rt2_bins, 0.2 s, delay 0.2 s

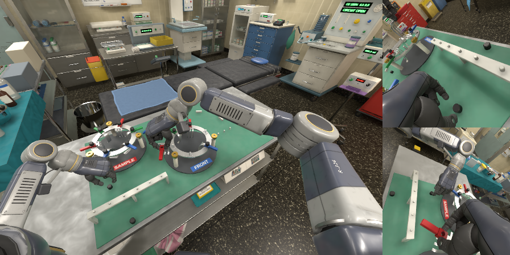R 441 132 202, 0 -1 -100, -9 100 -1, 4, tips 15 33 124, 16 58 125, 7 44 64, -10 42 57, -22 42 51. L 371 360 46, 0 0 -100, -30 95 0, 17, tips 15 -24 125, 15 -70 125, 6 -43 74, -10 -41 66, -22 -39 59. Base. Camera 116 6 605, 73 4 -68, 6 -100 0

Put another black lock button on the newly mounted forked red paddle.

0 145 124 130 128 128 77 255 128 128 128 128 128 128 128 128 128 128 128 128 128 128 128 128 128 128 128 128 128 208 128 128 128 128 128 128 128 128 128 128 128 128 128 128 128 128 128 128
